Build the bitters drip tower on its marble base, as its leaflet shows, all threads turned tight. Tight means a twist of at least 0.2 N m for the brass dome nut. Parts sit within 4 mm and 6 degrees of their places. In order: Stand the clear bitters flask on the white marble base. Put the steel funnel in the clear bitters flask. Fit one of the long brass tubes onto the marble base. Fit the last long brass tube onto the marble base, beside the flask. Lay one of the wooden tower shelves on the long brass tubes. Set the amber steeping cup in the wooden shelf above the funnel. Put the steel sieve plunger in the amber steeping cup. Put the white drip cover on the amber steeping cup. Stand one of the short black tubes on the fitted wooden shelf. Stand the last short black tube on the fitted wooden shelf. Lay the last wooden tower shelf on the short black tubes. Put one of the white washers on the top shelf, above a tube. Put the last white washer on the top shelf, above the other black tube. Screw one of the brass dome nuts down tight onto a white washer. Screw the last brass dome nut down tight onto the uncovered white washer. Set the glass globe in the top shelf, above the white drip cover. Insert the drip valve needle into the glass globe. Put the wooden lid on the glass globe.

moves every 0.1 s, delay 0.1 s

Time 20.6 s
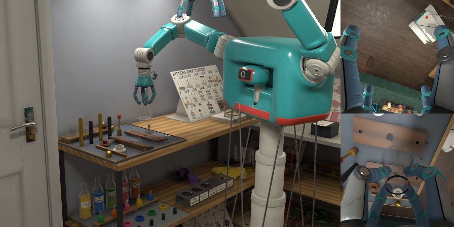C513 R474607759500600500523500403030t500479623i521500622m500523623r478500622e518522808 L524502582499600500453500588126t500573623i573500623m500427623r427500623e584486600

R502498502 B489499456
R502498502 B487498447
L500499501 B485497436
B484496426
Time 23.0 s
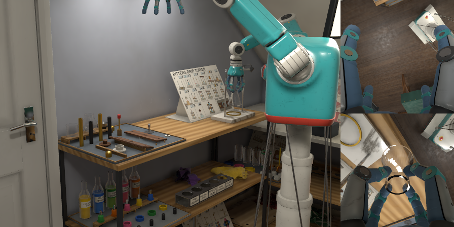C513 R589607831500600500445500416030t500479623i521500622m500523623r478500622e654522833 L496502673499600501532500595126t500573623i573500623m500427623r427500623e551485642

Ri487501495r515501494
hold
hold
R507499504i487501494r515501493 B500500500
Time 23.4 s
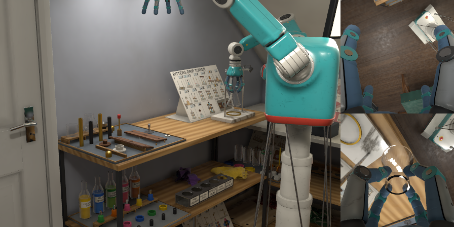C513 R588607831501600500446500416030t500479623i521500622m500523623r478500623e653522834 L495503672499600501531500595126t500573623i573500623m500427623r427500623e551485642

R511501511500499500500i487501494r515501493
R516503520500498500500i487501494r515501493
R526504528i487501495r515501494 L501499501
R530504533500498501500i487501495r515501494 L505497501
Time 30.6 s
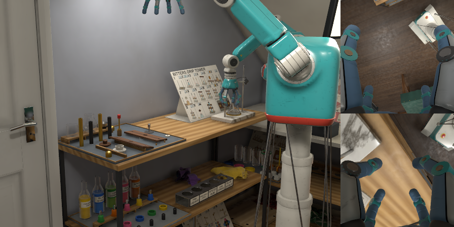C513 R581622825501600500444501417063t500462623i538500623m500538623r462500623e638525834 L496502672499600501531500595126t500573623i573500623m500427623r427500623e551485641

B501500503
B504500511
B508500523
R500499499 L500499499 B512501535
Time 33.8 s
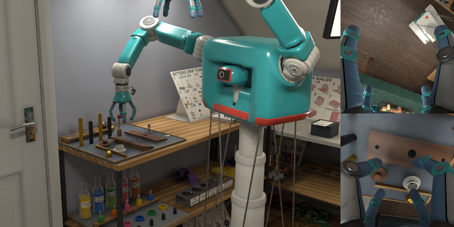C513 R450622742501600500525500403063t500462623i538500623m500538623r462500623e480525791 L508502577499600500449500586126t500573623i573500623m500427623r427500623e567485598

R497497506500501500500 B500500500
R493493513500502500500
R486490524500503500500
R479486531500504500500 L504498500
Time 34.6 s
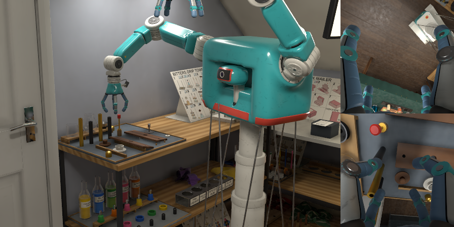C513 R438616761501600500516500401063t500462623i538500623m500538623r462500623e486525798 L508502577499600500450500586126t500573623i573500623m500427623r427500623e568485598

R474502541500506501500 L500499500
R478507539500506501500 L501499501
R481513534500505500500e490507491
R483519527500505500500
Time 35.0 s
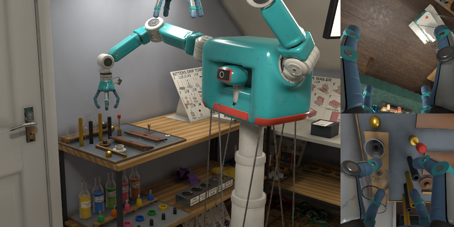C513 R427617779501600499507499400063t500462623i538500623m500538623r462500623e486527799 L508502577499600500449500586126t500573623i573500623m500427623r427500623e567485598

R487524518501504501500 L500499500
R493528513501504501500
R497523507
R499516503500501500500
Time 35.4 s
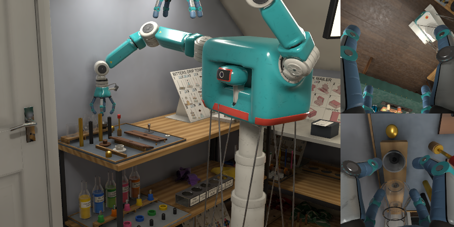C513 R421627788501600500501500400063t500462623i538500623m500538623r462500623e481533795 L508503577499600500449500586126t500573623i573500623m500427623r427500623e567485598

R500508500
hold
hold
hold
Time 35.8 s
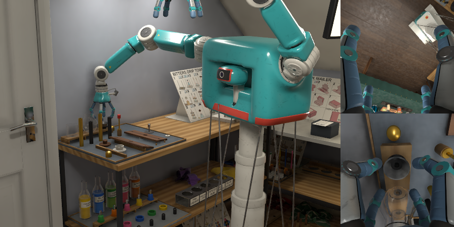C513 R421632788501600500500500400063t500462623i538500623m500538623r462500623e479536793 L508503577499600500449500586126t500573623i573500623m500427623r427500623e567485598

hold
hold
R501504502
R502510503
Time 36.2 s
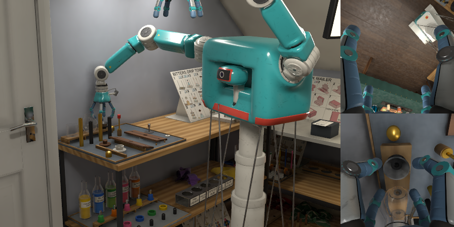C513 R421632788501600500500500400063t500462623i538500623m500538623r462500623e479536793 L508503577499600500449500586126t500573623i573500623m500427623r427500623e567485598

R502515502499501501500
R501518501t500504500i496500500m500496500r504500500
R501515500t500505500i495500500m500495500r505500500
R501510500i495500500m500495500r505500500
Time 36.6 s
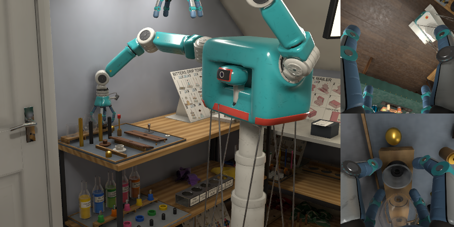C513 R421638789500600499499499400062t500462623i538500623m500538623r462500623e478540792 L508502577499600500449500586126t500573623i573500623m500427623r427500623e567485598

R501505501t500505500i495500500m500495500r505500500
Rt500505500i495500500m500495500r505500500
Ri495500500m500495500r505500500
Rt500505500i495500500m500495500r505500500
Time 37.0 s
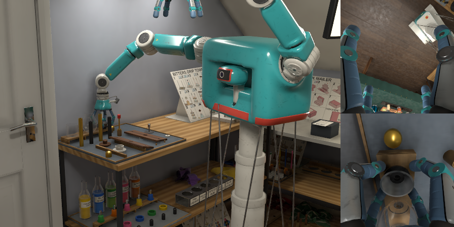C513 R421642789500600499499499400049t500469623i532500623m500532623r468500623e477542791 L508503577499600500449500586126t500573623i573500623m500427623r427500623e567485598

Rt500504500i495500500m500494500r505500500
Rt500504500i495500500m500494500r505500500
Rt500504500i495500500m500494500r505500500
Rt500504500i494500500m500494500r505500500
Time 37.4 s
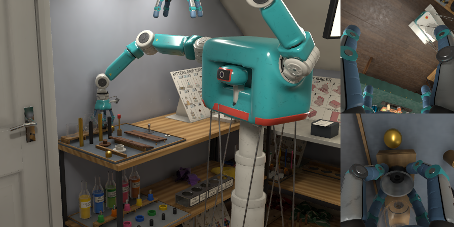C513 R421642789500600499499499400038t500474623i526500623m500526623r474500623e477542791 L508503577499600500449500586126t500573623i573500623m500427623r427500623e567485598

Rt500504500i494500500m500494500r505500500
Rt500501500i498500499m500497499r502500499
Rt500505498i492500497m500491496r507500497
R500499500t500509496i487500494m500486493r513500494
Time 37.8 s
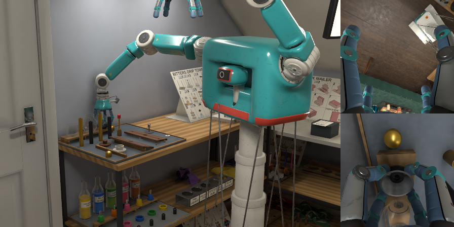C513 R421641789500600499499499400033t500476624i523500624m500523624r476500624e477542792 L508503577499600500449500586126t500573623i573500623m500427623r427500623e567485598

R500496500t500511495i484500493m500484492r515500493
R501490500t500510496i485500493
R501481500m500485493r514500494
R501472500500499500500
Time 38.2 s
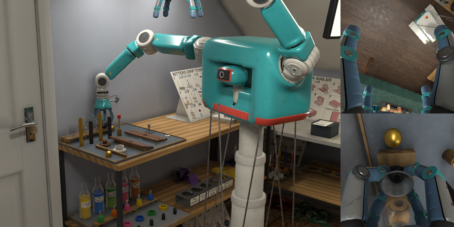C513 R421640789500600499499499400030t500478623i522500623m500522623r477500622e477541792 L508503577499600500449500586126t500573623i573500623m500427623r427500623e567485598

R503467498
R506468494
R510471490500499500500
R513475487
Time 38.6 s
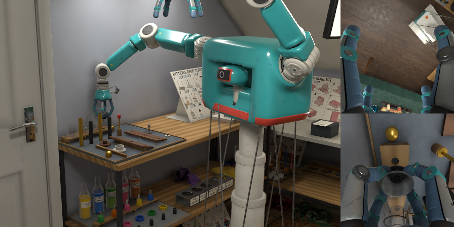C513 R422628788500600499500499400030t500478623i522500623m500522623r477500622e482533796 L508503577499600500449500586126t500573623i573500623m500427623r427500623e567485598

R517480483500499500500
R520485478
R524489473500499500500
R528492470
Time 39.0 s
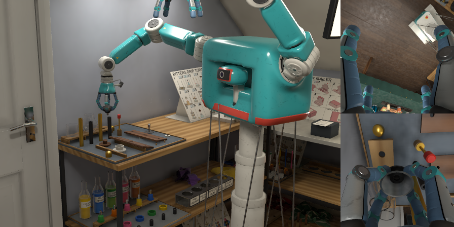C513 R429619780500600499501499400030t500478623i522500623m500521623r477500622e487527800 L508503577499600500449500586126t500573623i573500623m500427623r427500623e567485598

R531493467500499499500
R533493464500498499500
R532493465e502494500
R529494468500499500500e500494498
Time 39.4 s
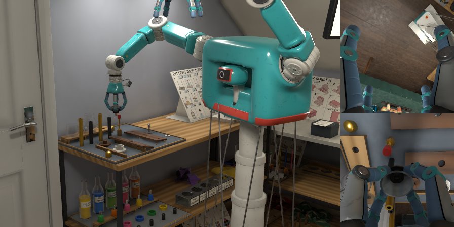C513 R442617765500600500503500400030t500478623i522500623m500521623r477500622e491525803 L508503577499600500449500586126t500573623i573500623m500427623r427500623e567485598

R523495475
R516497484
R509498492
R504498497
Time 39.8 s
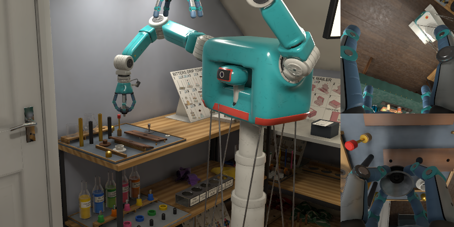C513 R451615754500600500504500400030t500478623i522500623m500521623r477500622e490524802 L508503577499600500449500586126t500573623i573500623m500427623r427500623e567485598

hold
hold
hold
B499500498
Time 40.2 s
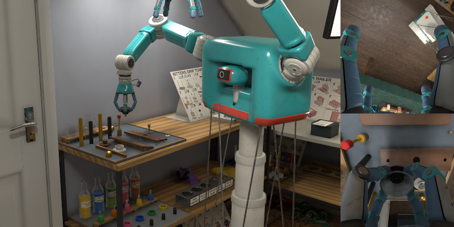C513 R452615753500600500504500400030t500478623i522500623m500521623r477500622e490523802 L508503577499600500449500586126t500573623i573500623m500427623r427500623e567485598

B496500490
B491500480
B486500472
R503498502 L503497503 B482499464
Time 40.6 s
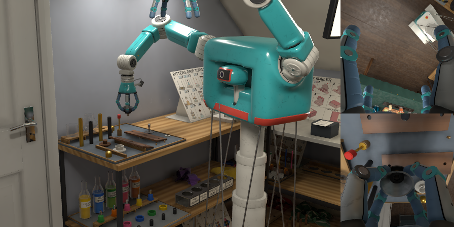C513 R456615759501600500500500400030t500478623i522500623m500521623r477500622e497523806 L505503580499600500453500588126t500573623i573500623m500427623r427500623e566485599

R502499501 B478498454
L499499500 B475497442
R501499501 L500499501 B472496430
R502498502 B469495420
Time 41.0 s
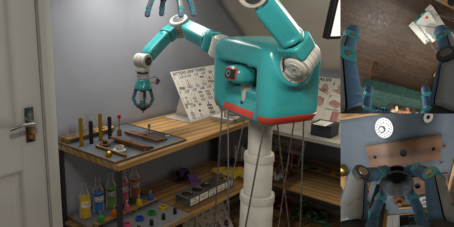C513 R474615776500600500489500401030t500478623i522500623m500521623r477500622e520524818 L501502593499600500463500593126t500573623i573500623m500427623r427500623e564485605

L502498501 B467494409
B466494398
R501499501 L499499501 B465493393
B466492392
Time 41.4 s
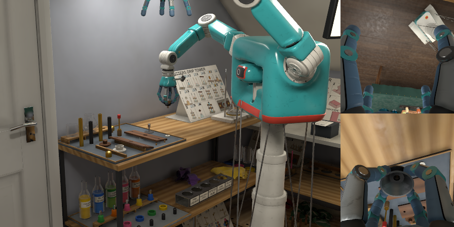C513 R505615800500600500471500404030t500478623i522500623m500522623r477500622e558524833 L499502615499600500481500598126t500573623i573500623m500427623r427500623e561485615

L501498500 B468490395
B469488398
B470487401
R500499500 B474486407
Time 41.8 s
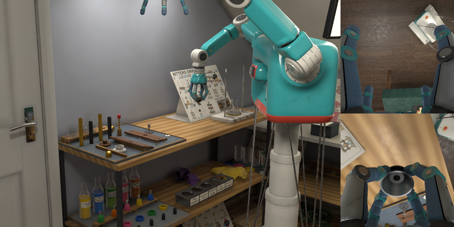C513 R545615820500600500450500413030t500478623i522500623m500522623r477500622e603524840 L497502641499600500503500600126t500573623i573500623m500427623r427500623e558486627

B477484416
L499500499 B480482424
B483481433
R499499499 B488480444
